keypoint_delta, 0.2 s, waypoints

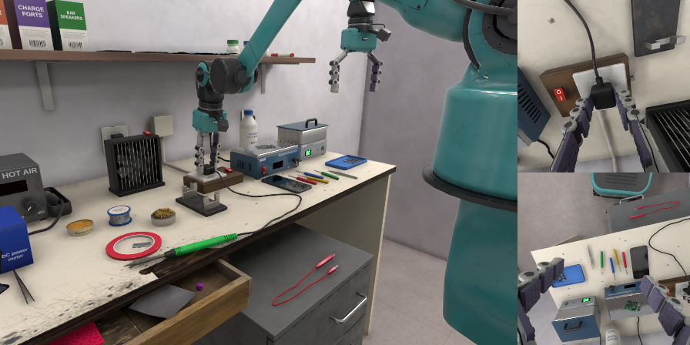R 265 74 962, 0 100 0, -94 0 -35, 116. L -148 280 940, -11 99 12, -70 0 -71, 34. Camera 347, 0 31 95, 100 -1 0

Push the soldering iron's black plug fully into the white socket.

R499500500501500502501500500 L500500500485500485515500515
